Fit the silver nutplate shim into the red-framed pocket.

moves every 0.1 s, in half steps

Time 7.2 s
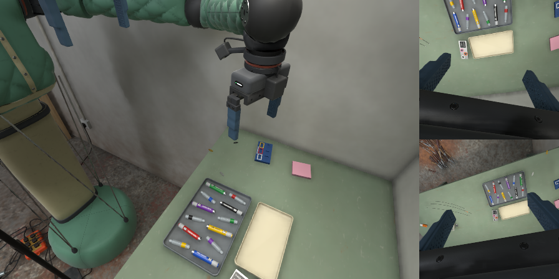C544 R447537355500600500553500585110e362499263 L521580342503600496578500562110e486549464

L487550485498510498500e491578469
L487552487496510500500e489580469
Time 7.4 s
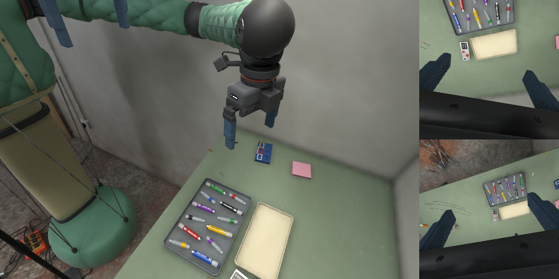C544 R447537355500600500553500585110e362499263 L520586341504600495580500559110e486557463

L487554489496512500500e484584474
L489554493496510498500e482584474
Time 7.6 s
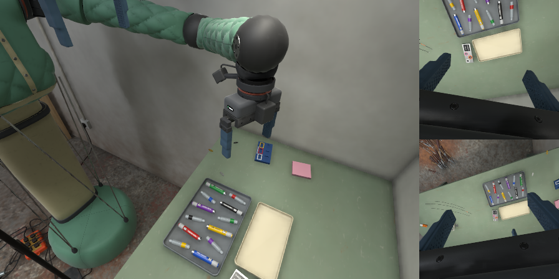C544 R447537354500600500553500585110e362499263 L519592339503600493583501556110e484566462

L490554497496508498500e480582476
L490556499496508498500e478580478
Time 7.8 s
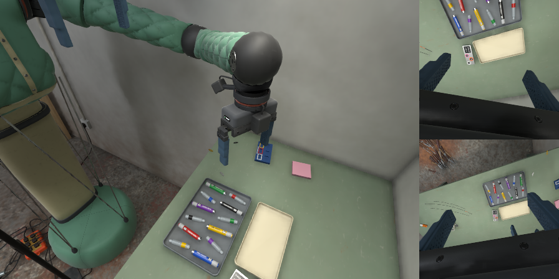C544 R447537355500600500553500585110e362500263 L519598340504600492585501553110e482575462

L492556501496508500500e474582479
L493558507498506500500e470584481
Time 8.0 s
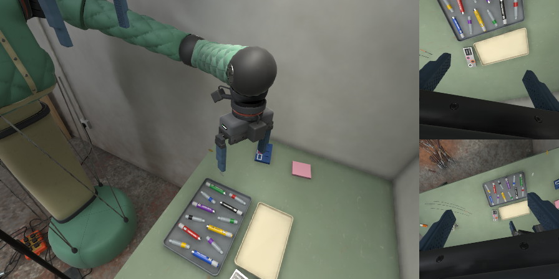C544 R447537355500600500553500585110e362499263 L518605340503599490586502551110e480583461

L495560512498504498500e467584485
L495562516498504498500e465582487
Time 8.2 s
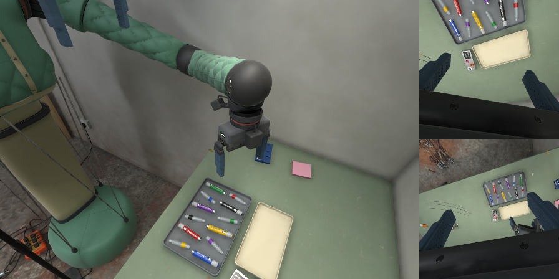C544 R447537355500600500553500585110e362499263 L518612341504599489587502550110e476593461

L496560520498502500500e463580488
L496562524498502500500e459578492
